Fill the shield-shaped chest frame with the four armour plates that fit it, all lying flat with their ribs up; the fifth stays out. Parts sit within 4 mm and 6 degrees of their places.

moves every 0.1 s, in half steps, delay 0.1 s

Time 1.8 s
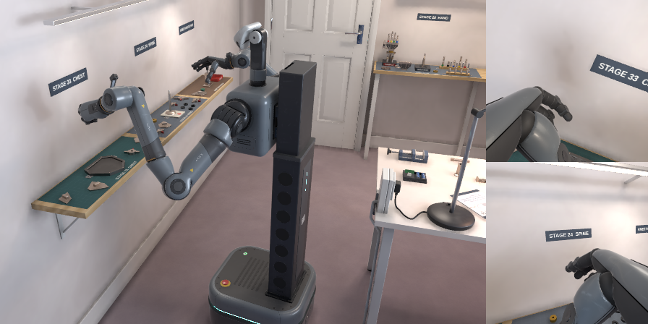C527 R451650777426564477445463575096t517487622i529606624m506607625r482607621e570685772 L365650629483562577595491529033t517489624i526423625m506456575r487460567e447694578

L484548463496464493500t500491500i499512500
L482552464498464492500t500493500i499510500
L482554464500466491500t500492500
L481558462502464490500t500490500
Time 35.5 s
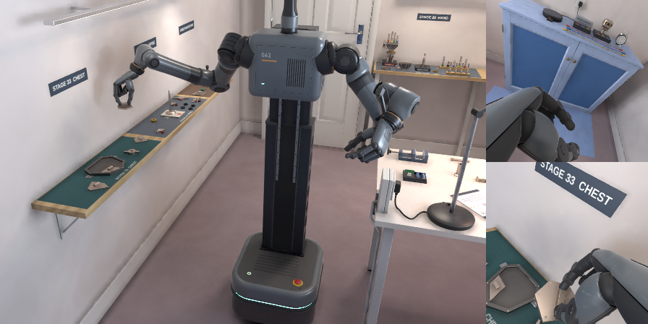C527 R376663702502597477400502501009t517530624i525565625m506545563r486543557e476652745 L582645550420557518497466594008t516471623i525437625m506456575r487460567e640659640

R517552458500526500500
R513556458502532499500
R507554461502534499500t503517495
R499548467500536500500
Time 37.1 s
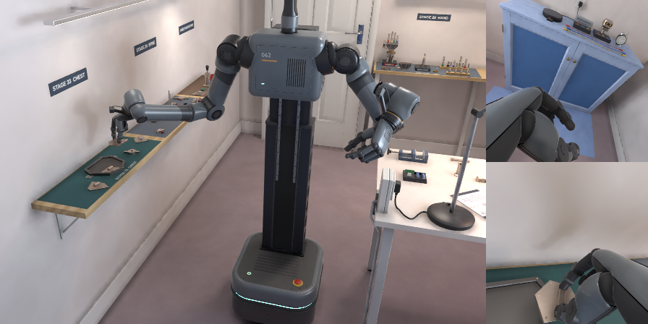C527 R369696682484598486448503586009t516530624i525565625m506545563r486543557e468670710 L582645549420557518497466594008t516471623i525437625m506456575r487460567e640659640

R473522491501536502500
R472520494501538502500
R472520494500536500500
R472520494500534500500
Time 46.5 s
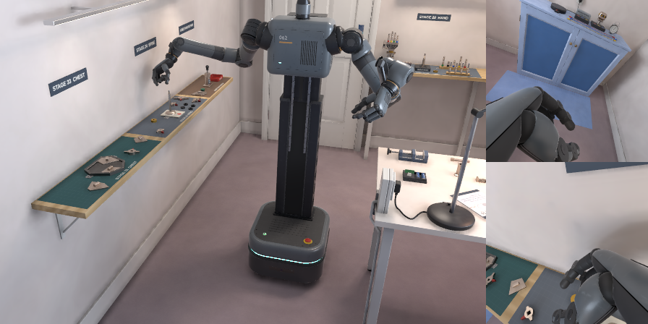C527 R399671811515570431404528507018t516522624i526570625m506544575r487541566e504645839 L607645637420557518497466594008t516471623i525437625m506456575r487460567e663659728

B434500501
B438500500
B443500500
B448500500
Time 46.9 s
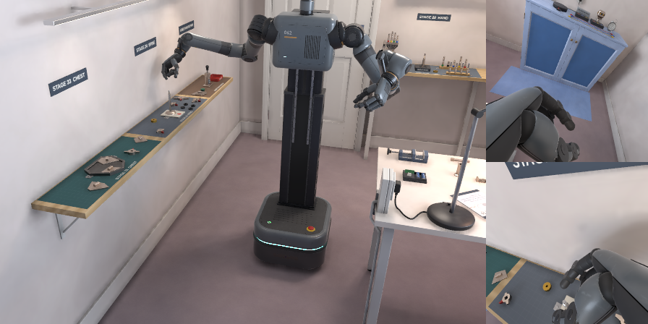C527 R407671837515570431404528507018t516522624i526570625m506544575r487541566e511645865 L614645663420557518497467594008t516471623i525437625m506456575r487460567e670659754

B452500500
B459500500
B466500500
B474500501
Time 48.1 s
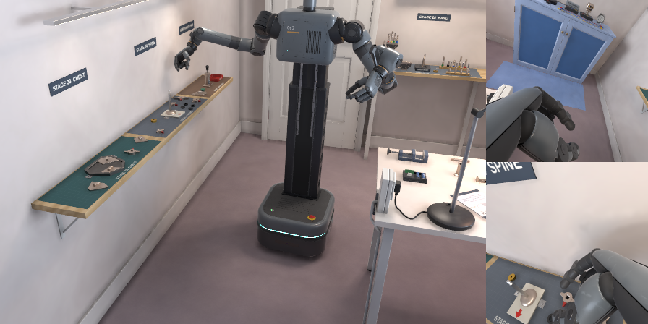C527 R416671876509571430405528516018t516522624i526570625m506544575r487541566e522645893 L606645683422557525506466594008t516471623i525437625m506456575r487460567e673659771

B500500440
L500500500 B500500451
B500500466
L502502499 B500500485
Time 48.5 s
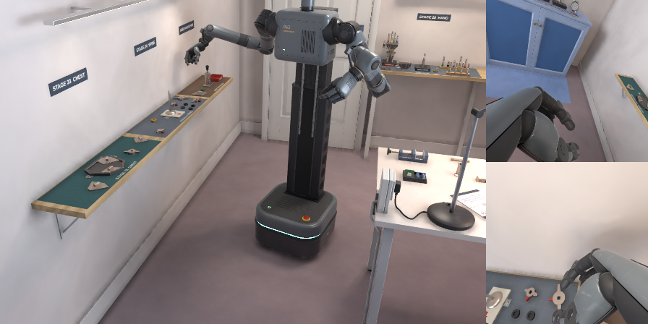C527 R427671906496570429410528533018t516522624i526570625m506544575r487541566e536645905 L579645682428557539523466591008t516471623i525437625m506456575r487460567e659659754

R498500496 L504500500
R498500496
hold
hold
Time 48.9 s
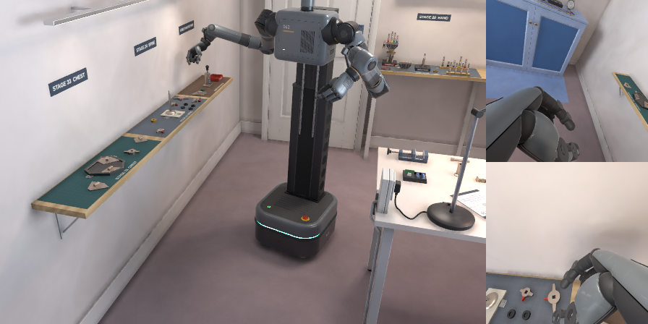C527 R427671906496570429410528533018t516522624i526570625m506544575r487541566e536645905 L579645682428557539523466591008t516471623i525437625m506456575r487460567e659659754

hold
hold
R501510506501496502500
R502522513503490501500
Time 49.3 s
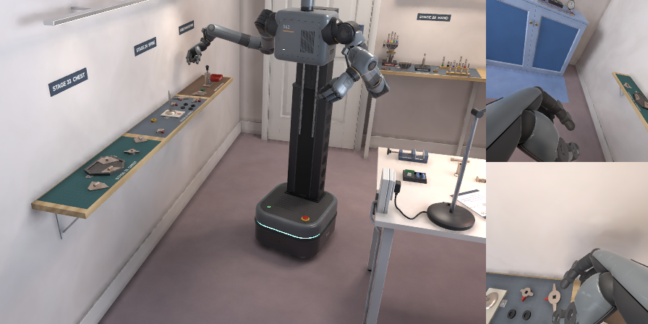C527 R427671906496571429410528533018t516522624i526570625m506544575r487541566e536645905 L579645682428557539523466591008t516471623i525437625m506456575r487460567e659659754

R503540523505484502500
R502556532506476504500
R504570540509470505500
R503576543512468507500
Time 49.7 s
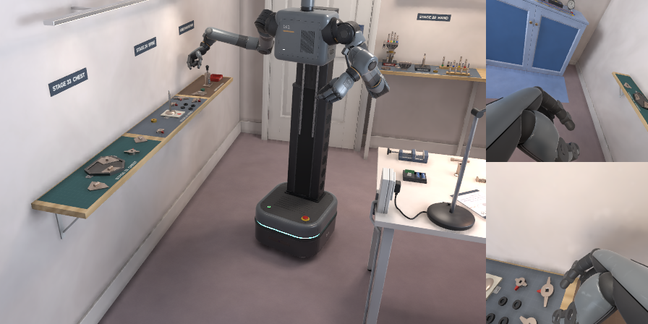C527 R428681912505573432405525520018t516522624i526570625m506544575r487541566e532645905 L579645682428557539523466591008t516471623i525437625m506456575r487460567e659659754

R504574540516470510500
R507566537521472512500
R506556530526474512500
R505546524527478514500
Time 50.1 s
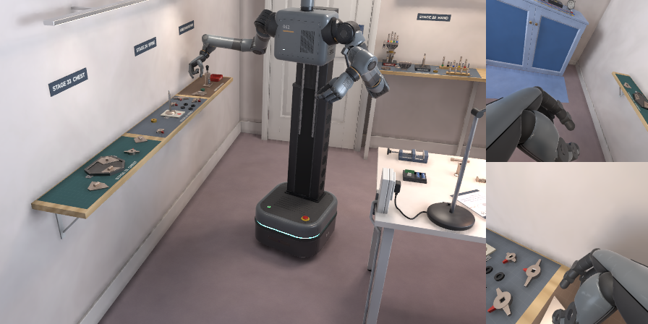C527 R430697921513582444401516501018t516522624i526570625m506544575r487541566e524645905 L579645682428557539523466591008t516471623i525437625m506456575r487460567e659659754

R505536520525482514500
R505528515522488514500
R503520510516492510500
R501512506510494506500
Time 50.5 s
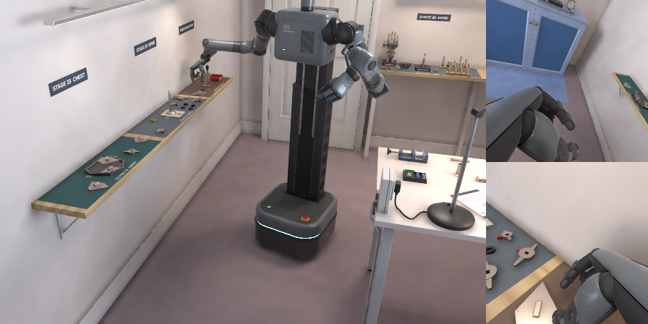C527 R431705925510592461401507491018t516522624i526570625m506544575r487541566e524647904 L579645682428557539523466591008t516471623i525437625m506456575r487460567e659659754

R501504502506498504500
R500502500
R500500500500500500500
hold
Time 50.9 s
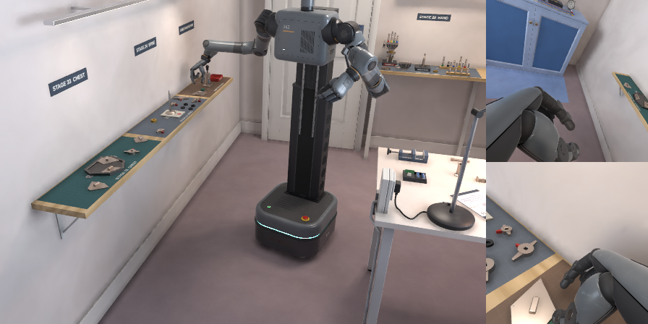C527 R431706926509593465401505490018t516522624i526570625m506544575r487541566e525647903 L579645682428557539523466591008t516471623i525437625m506456575r487460567e659659754

R502500499
R503504492500498500500
R505512484
R508522471500496500500
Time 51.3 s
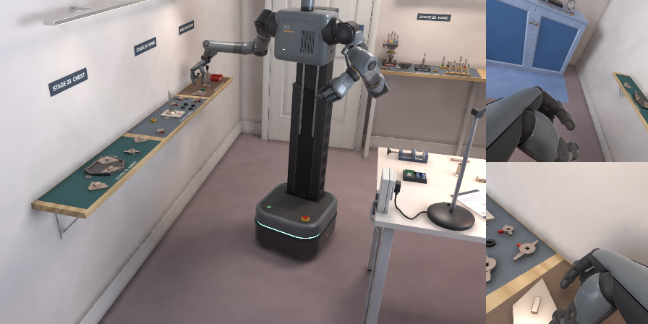C527 R431707924509593465401505489018t516522624i526570625m506544575r487541566e526647903 L579645682428557539523466591008t516471623i525437625m506456575r487460567e659659754

R513528463499494503500
R513532463499494503500
R510530471500496500500
R505528482
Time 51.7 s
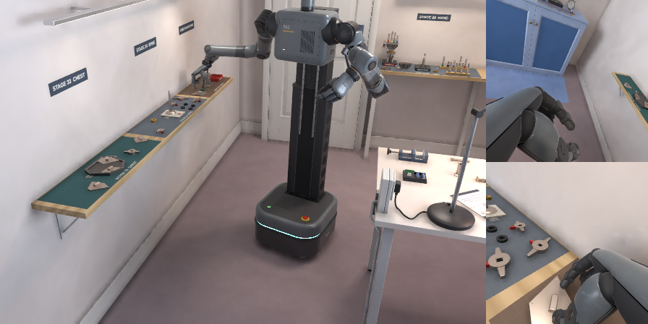C527 R434714917510593465401505485018t516522624i526570625m506544575r487541566e529651900 L579645682428557539523466591008t516471623i525437625m506456575r487460567e659659754

R501524493
R501518497
R502510499
R500504500
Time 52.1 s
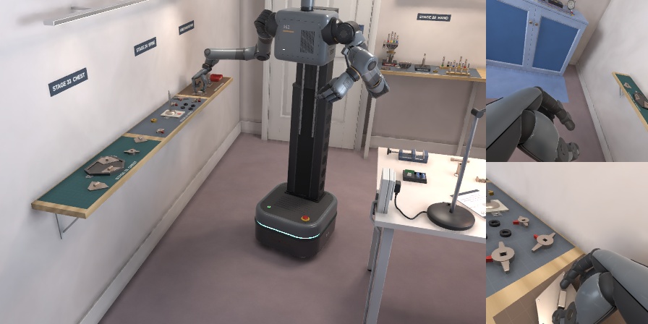C527 R434717915510593465401505485018t517522624i526570625m506544575r487541566e529653899 L579645682428557539523466591008t516471623i525437625m506456575r487460567e659659754

Rt500503500i499496500
Rt500505500i499494500
Ri499493500
Rt500506500i499493500
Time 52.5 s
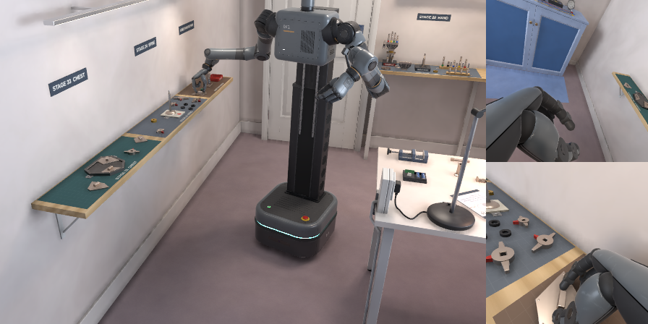C527 R434717916510593465401505485014t517524624i525566626m506544575r487541566e529653899 L579645682428557539523466591008t516471623i525437625m506456575r487460567e659659754

Rt500506500i500498500
Rt500502500i500499499
Rt500505498i499491497
Rt501510497i499485496m500500497r500500497
Rt501515496i499482494
Rm500500497r500500497
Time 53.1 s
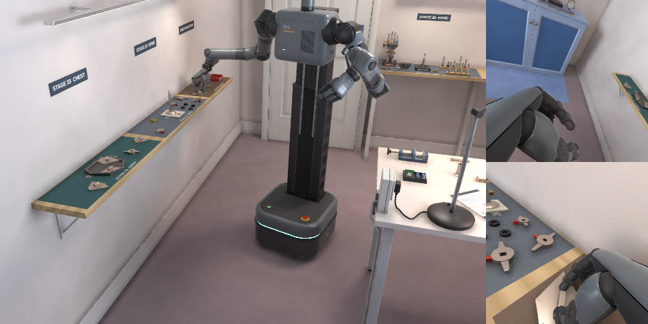C527 R434717915510593465401505485011t517527623i525564625m506544574r487541566e529653899 L579645682428557539523466591008t516471623i525437625m506456575r487460567e659659754

R503504501m500500497r500500497
Rm500500497
Rm500500497r500500497
hold
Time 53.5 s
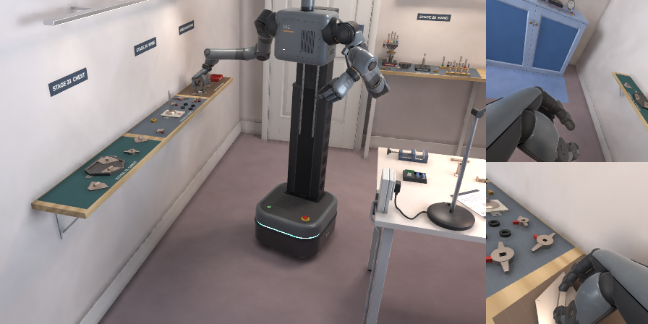C527 R433717915510593465401505485010t517527624i525563625m506544569r487541561e529653899 L579645682428557539523466591008t516471623i525437625m506456575r487460567e659659754

R503498501m500500497r500500497
R503490501
R502476495
R503464487500504500500t504514497i499487496m500500497r500501498
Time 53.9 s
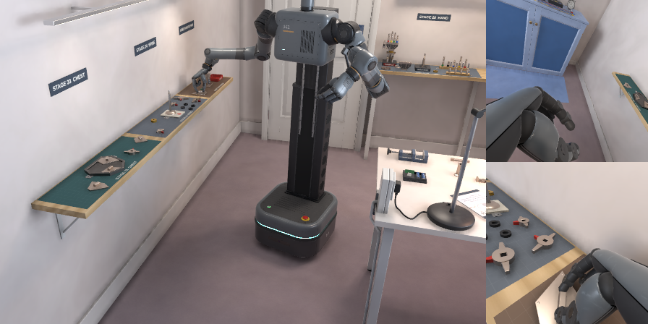C527 R434716915510593465401505485010t515527623i525562625m506544566r487541558e529652899 L579645682428557539523466591008t516471623i525437625m506456575r487460567e659659754

R504456471500510500500t504512497i499488496
R507448454499514503500t504511498i499489497m500501498r500501499
R509448437498520501500t504512497i499487496r500501499
R507450423500526500500t503514496i499486495 L502500499
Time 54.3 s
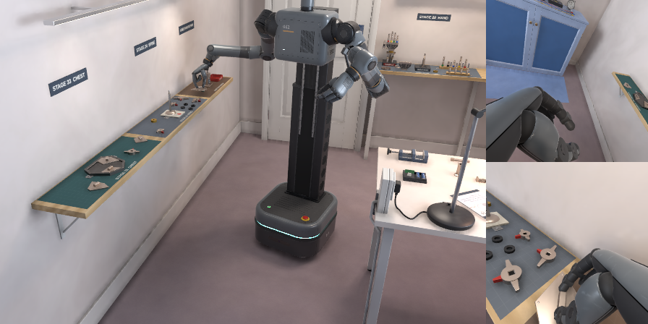C527 R435706908507593464400504493011t516527624i525563625m506545564r487542557e537652899 L579645682428557539523466591008t516471623i525437625m506456575r487460567e659659754

R504448418500530500500t503515496i499485495
R502444419500530500500
R501442420498532501500
R499442425498534501500t504515496e516532454
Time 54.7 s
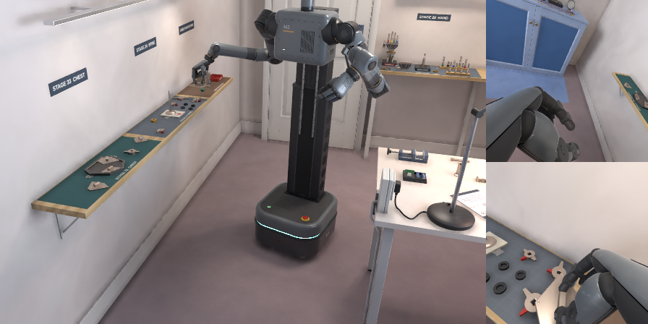C527 R435695891499593464401505516010t515527623i525563625m506545564r486543556e547656893 L579645682428557539523466591008t516471623i525437625m506456575r487460567e659659754

R499444434500534500500
R495442440500534500500
R491442446500534500500
R489442454500532500500
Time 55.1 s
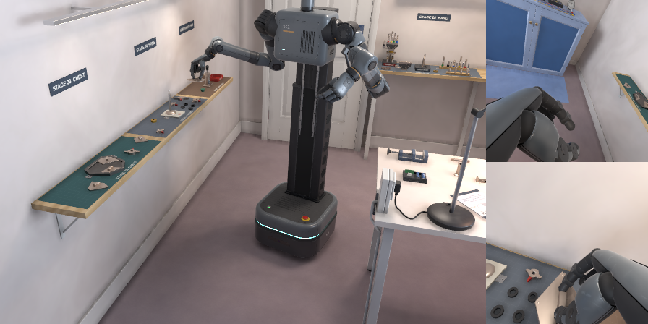C527 R434681875488593466410504544010t516527623i525563625m506545564r486543556e548664881 L579645682428557539523466591008t516471623i525437625m506456575r487460567e659659754

R487448464500528500500
R487456473500524500500
R489468483500518500500
R493478490500512500500
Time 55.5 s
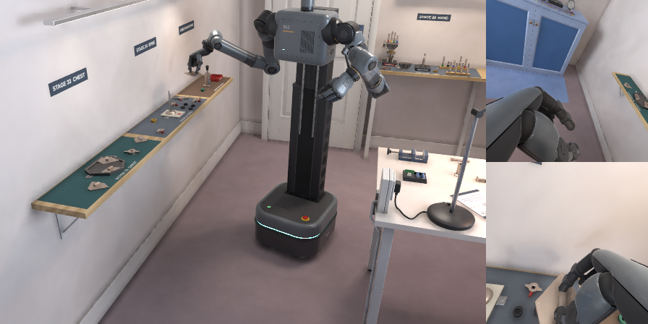C527 R431672869482593469420504559010t516527623i525563625m506545564r486543556e540667878 L579645682428557539523466591008t516471623i525437625m506456575r487460567e659659754

R496488495
hold
hold
hold
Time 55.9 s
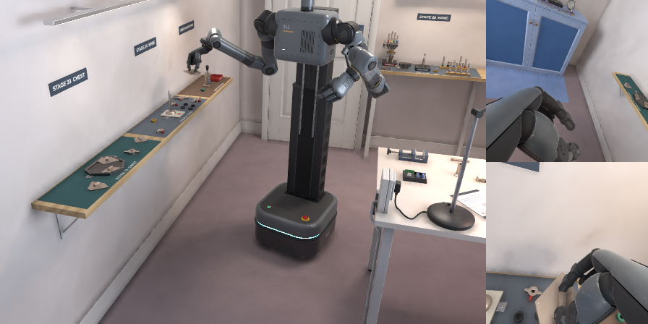C527 R430670869481593469421505561010t516527623i525563625m506545564r486543556e538668878 L579645682428557539523466591008t516471623i525437625m506456575r487460567e659659754

B501500501
B504500502
B509500503
B513500504
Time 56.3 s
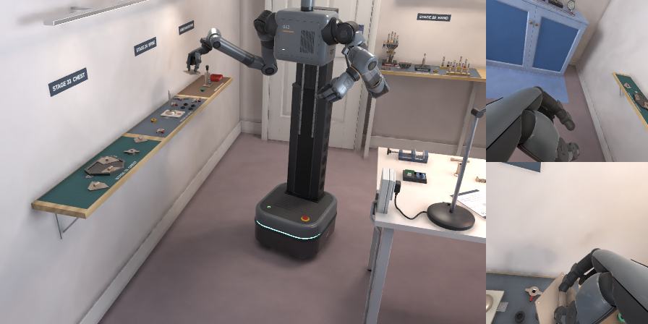C527 R430670868481593469421505561010t516527623i525563625m506545564r486543556e538668877 L579645682428557539523467591008t516471623i525437625m506456575r487460567e658659754

B518500506
B523500507
B527500508
Rt505515496i499484494 B531500509
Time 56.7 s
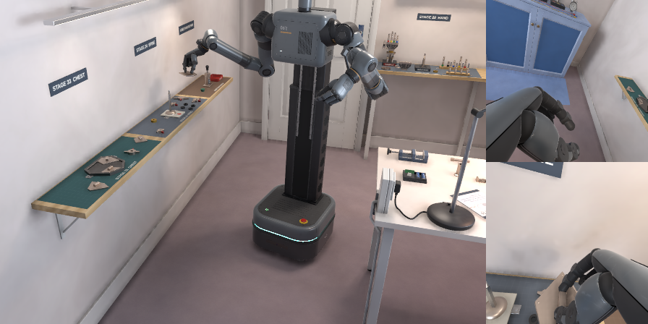C527 R425670858482593468420505560010t516527623i525563625m506545564r486543556e533668870 L577645674427557538521467592008t516471623i525437625m506456575r487460567e656659748

B535500511
B539501512
B543501513
B547501513
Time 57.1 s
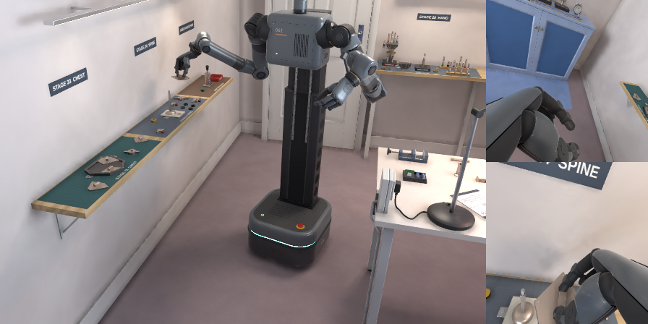C527 R415671835483593468417505556011t517527624i525563625m506545564r486543556e522668850 L574645658426557535517467593008t516471623i525437625m506456575r487460567e649659734

B550501512
B554501514
B558501515
B560501516
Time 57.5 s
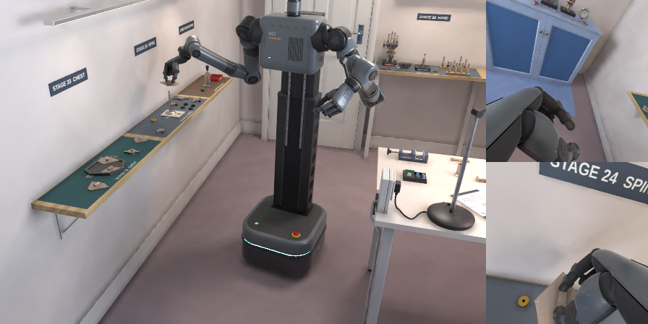C527 R403671808485593467415505553011t517527624i525563625m506545564r486543556e510668828 L570645637424557532514466593008t516471623i525437625m506456575r487460567e642659717

B563501517
B564501518
B567501519
B569501520
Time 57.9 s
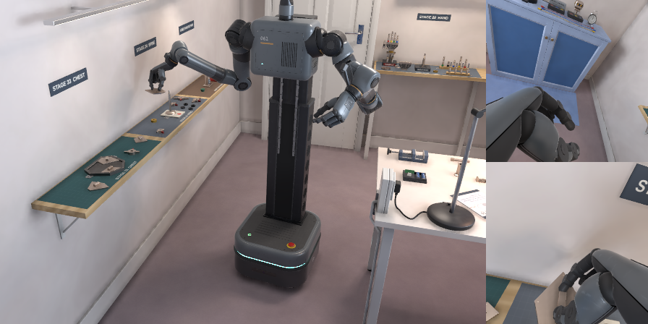C527 R393671778486593466413505549011t517527624i525563625m506545564r486543556e499668806 L567645615423557528509466594008t516471623i525437625m506456575r487460567e636659701

L501502497 B570501520
B572502520
R502498499 B574502521
B575502520
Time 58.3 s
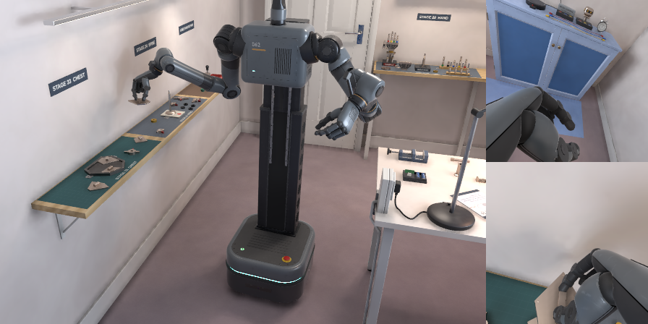C527 R381671738488593466410505543011t517527624i525563625m506545564r486543556e486668774 L566645588421557523503466594008t516471623i525437625m506456575r487460567e629659678

B575501519
B575502520
B575502522
B575502521
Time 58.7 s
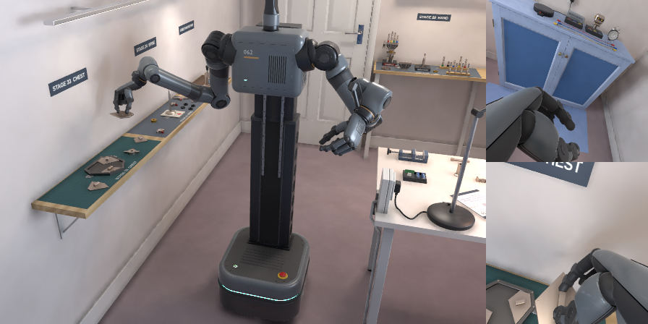C527 R371671696491593465407505537011t517527624i525563625m506545564r486543556e474668739 L565645558420557518497466594008t516471623i525437625m506456575r487460567e623659652

B574501519
B574501519
B572502521
B572502521
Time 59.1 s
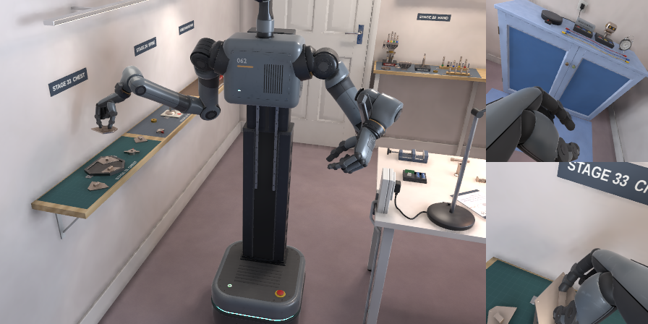C527 R365671655493593465405505532011t517527624i525563625m506545564r486543556e464668704 L567645529419557513491466594008t516471623i525437625m506456575r487460567e618659626

B569502519
R502498504 L501500502 B568501517
B564501517
B563501517
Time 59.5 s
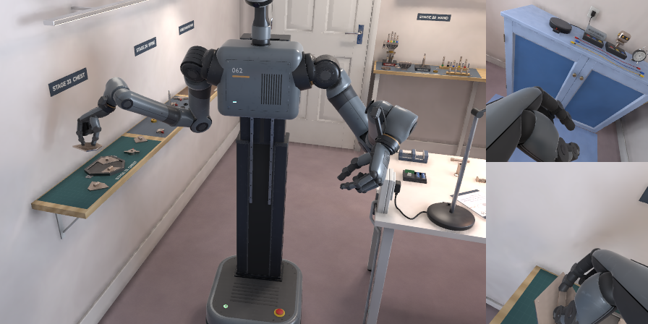C527 R361671616495593464403505526011t517527624i525563625m506545564r486543556e457668670 L570645502418557508486466593008t516471623i525437625m506456575r487460567e616659602

L501498502 B560501517
B558501516
B554501515
B551501514
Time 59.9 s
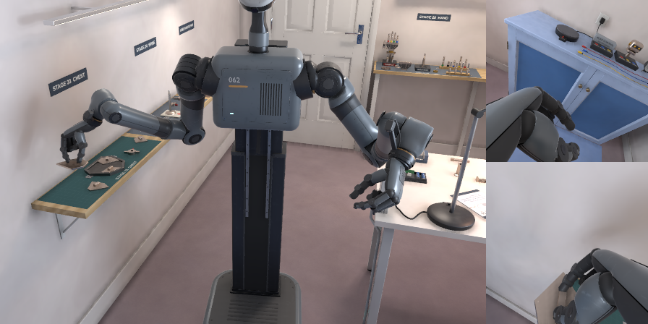C527 R359671582497593464402505521011t517527624i525563625m506545564r486543556e453668641 L574645479418557504481466592008t516471623i525437625m506456575r487460567e614659581

B548501513
B544501512
Rt503515496i499485495 B540501511
B536501509
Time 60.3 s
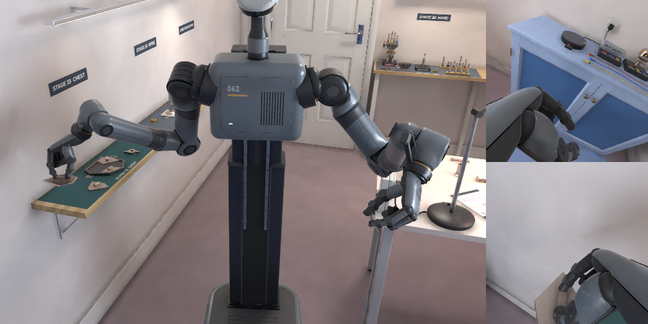C527 R359671553498593464401505516011t517527624i525563625m506545564r486543556e450668612 L579645459418557500477466591008t516471623i525437625m506456575r487460567e614659561

B532500507
B528500506
B523500506
B519500507
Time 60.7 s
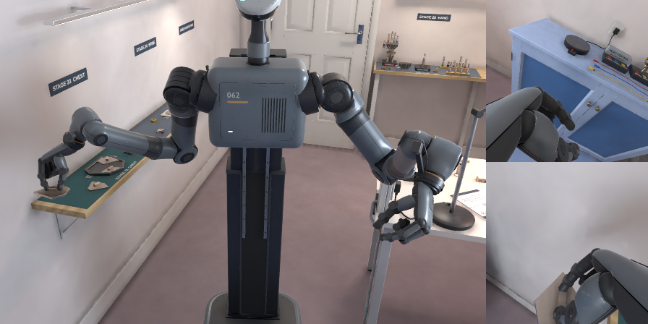C527 R360671539499593464401505514011t517527623i525563625m506545564r486543556e449668601 L581645449418557499475466591008t516471623i525437625m506456575r487460567e615659552

B514500505
B509500504
B505500503
B502500499
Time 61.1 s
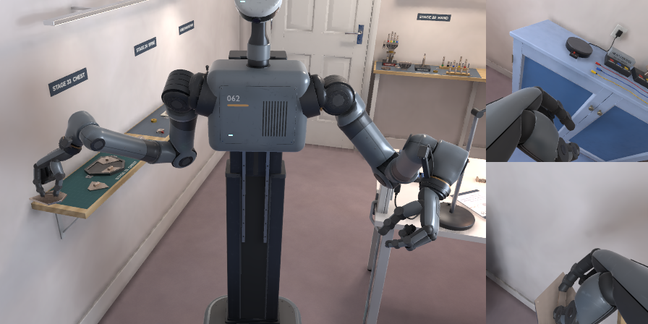C527 R360671532499593464401505513011t517527623i525563625m506545564r486543556e449668594 L582645444418557498474466591008t516471623i525437625m506456575r487460567e615659547

B500500491
B499500478
B500500465
R499498503 L497500499 B500500453
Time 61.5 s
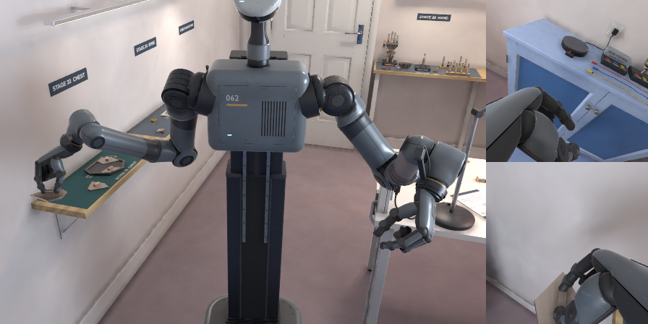C527 R358671541497593464402504519011t517527623i525563625m506545564r486543556e450668597 L575645441418557502479466592008t516471623i525437625m506456575r487460567e613659541

R499498503497502499500 B500500445
L497500499 B500500437
R501498502500500500500 B500500431
B500500425
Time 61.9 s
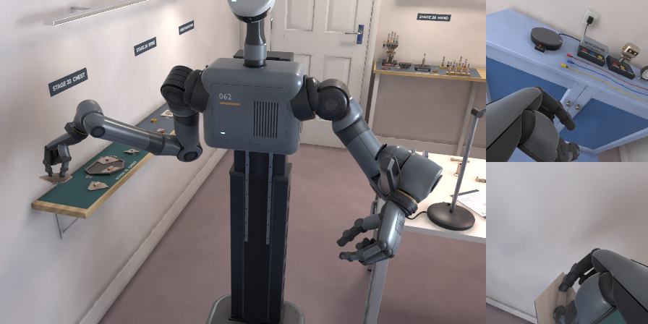C527 R354671565492593464406505535011t517527623i525563625m506545564r486543556e453668605 L552645433419557515494466594008t516471623i525437625m506456575r487460567e608659528

R499500503 L498500501 B500500422
B500500421
B500500421
B501500424
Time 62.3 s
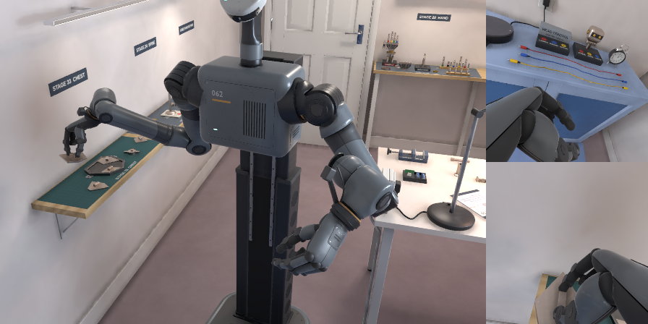C527 R357671608483593468419505558011t517527623i525563625m506545564r486543556e464668621 L513645428426557536519466592008t516471623i525437625m506456575r487460567e590659503

B501500429
B500500435
R501498497 B500500442
B500500452
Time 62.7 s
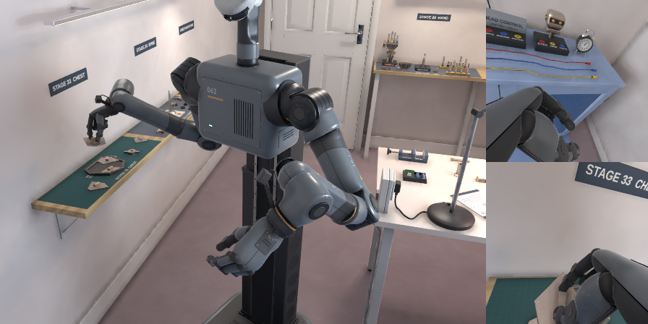C527 R365671635477593471430505571011t517527623i525563625m506545564r486543556e472668628 L487645430434557548535466587008t516471623i525437625m506456575r487460567e578659492

L504498498 B500500463
R501498497 B500500475
L504500498 B500500487
R500496496 L504502498
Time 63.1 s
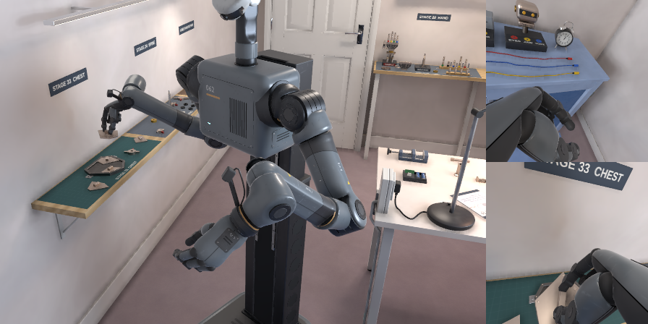C527 R372671650474593474438505578011t517527623i525563625m506545564r486543556e479668633 L473645434439557555544466583008t516471623i525437625m506456575r487460567e567659485

Rt502515496
R500498500
hold
hold
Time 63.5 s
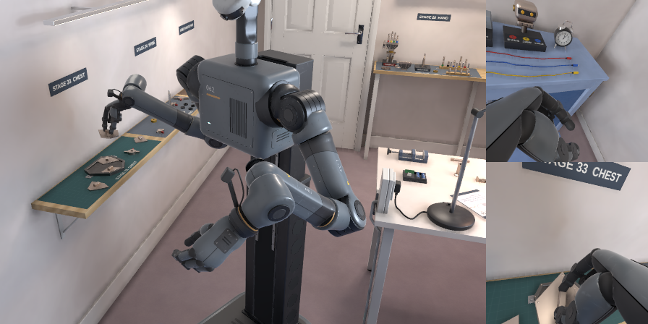C527 R372671650474593474438505578010t516527623i525563625m506545564r486543556e479668633 L473645433439557555544466583008t516471623i525437625m506456575r487460567e567659485

hold
hold
R505504502500504500500
R508514503500508500500
R510526506500516500500
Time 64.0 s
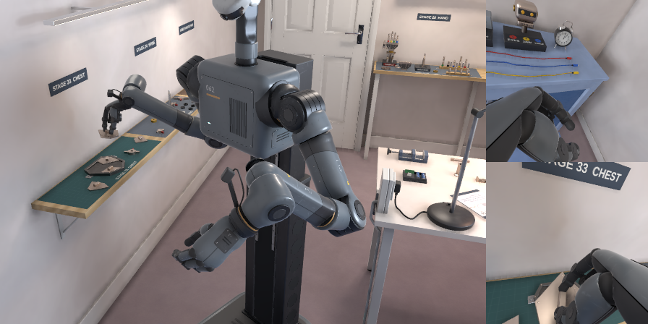C527 R372671650474593474439505579010t516527623i525563625m506545564r486543556e479668633 L473645433439557555544466583008t516471623i525437625m506456575r487460567e567659485

R510538511500522500500
R505548515499528498500
R499554516499532498500e503506483
R486558518499534498500t505515496e496498511
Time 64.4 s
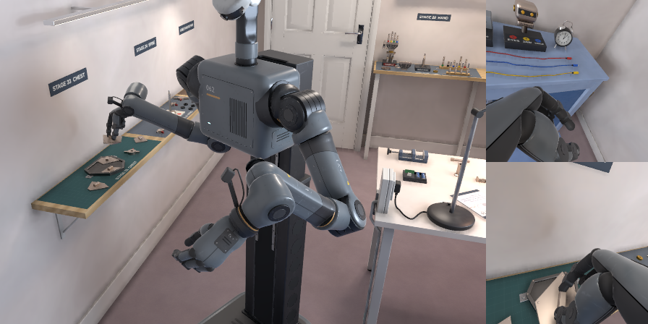C527 R374681653471593479455506589010t516527623i525563625m506545564r486543556e481670626 L473645433439557555544466583008t516471623i525437625m506456575r487460567e567659485

R475558521501534497500e483494528
R462556523502534499500e464494536
R452556521500534500500e450494538
R443554519500532500500e435492541
